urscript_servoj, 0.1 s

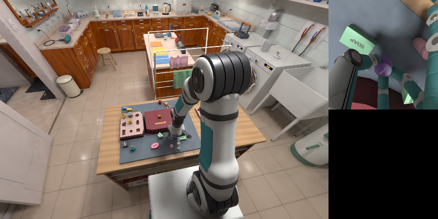R joints -2 22 135 0 23 -68, 422 17 67, 0 0 -100, 33 94 0, 22, tips 0 -19 146, 95 -31 143, 11 16 146, -11 15 146, -92 -30 144. Torso joints 756. Base. Camera 18 173 839, 64 -13 -76, -19 -98 0
servoj([-0.0431, 0.3813, 2.3602, -0.0025, 0.3972, -1.1911])
rq_move(219)
set_thumb([0.000, -0.019, 0.146])
set_index([0.095, -0.031, 0.143])
set_middle([0.011, 0.016, 0.146])
set_ring([-0.011, 0.015, 0.146])
set_little([-0.092, -0.030, 0.144])
set_torso([0.756])
set_base([0.000, 0.000, 0.0000])

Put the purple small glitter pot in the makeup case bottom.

servoj([0.0808, 0.3784, 2.2656, -0.0045, 0.4968, -1.2427])
rq_move(242)
set_thumb([0.000, -0.005, 0.138])
set_index([0.094, -0.030, 0.143])
set_middle([0.003, 0.004, 0.139])
set_ring([-0.003, 0.004, 0.139])
set_little([-0.090, -0.029, 0.145])
set_base([0.000, 0.000, 0.0002])
